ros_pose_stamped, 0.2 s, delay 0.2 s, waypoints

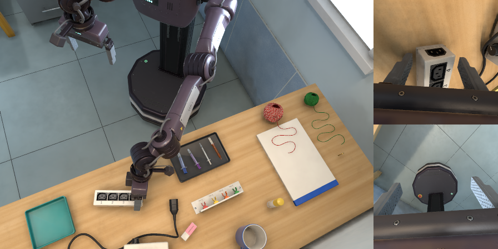R 510 -50 330, 0 0 -100, 0 -100 0, 110. L 804 203 37, 44 6 -89, 84 32 44, 72. Camera 896 320 995, -39 -6 -92, -35 93 9
right_pose: {position: {x: 0.5097, y: -0.0495, z: 0.3302}, orientation: {x: 1.000, y: 0.000, z: 0.000, w: 0.001}}
right_gripper: {position: 0.1100}
left_pose: {position: {x: 0.8045, y: 0.2035, z: 0.0367}, orientation: {x: 0.563, y: 0.794, z: 0.155, w: 0.170}}
left_gripper: {position: 0.0720}

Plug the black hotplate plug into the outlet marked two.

right_pose: {position: {x: 0.5097, y: -0.0491, z: 0.3302}, orientation: {x: 1.000, y: 0.000, z: 0.000, w: 0.000}}
left_pose: {position: {x: 0.8015, y: 0.2032, z: 0.0374}, orientation: {x: 0.565, y: 0.793, z: 0.158, w: 0.164}}
